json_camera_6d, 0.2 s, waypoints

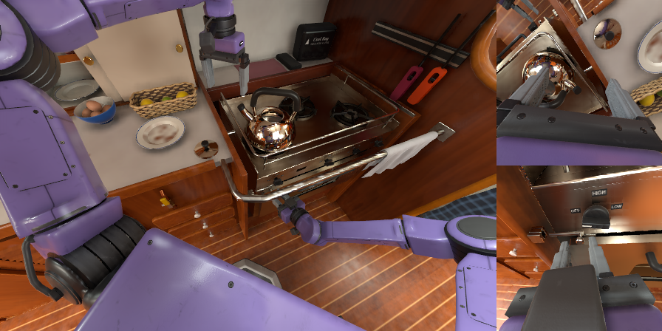R 115 122 708, -49 -45 74, 85 -43 30, 32. L -60 -227 478, 0 58 81, -92 -31 22, 94. Camera 1436, 0 -58 -81
{"right": {"position": [0.115, 0.122, 0.708], "rotation": [-0.180, -0.784, -0.595, 0.852, -0.426, 0.304], "gripper": 0.032}, "left": {"position": [-0.060, -0.227, 0.478], "rotation": [-0.383, 0.751, -0.538, -0.924, -0.311, 0.223], "gripper": 0.094}}

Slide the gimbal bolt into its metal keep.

{"right": {"position": [0.106, 0.116, 0.725], "rotation": [-0.180, -0.784, -0.594, 0.852, -0.426, 0.303], "gripper": 0.032}, "left": {"position": [-0.061, -0.227, 0.478], "rotation": [-0.383, 0.751, -0.538, -0.924, -0.311, 0.224], "gripper": 0.094}}
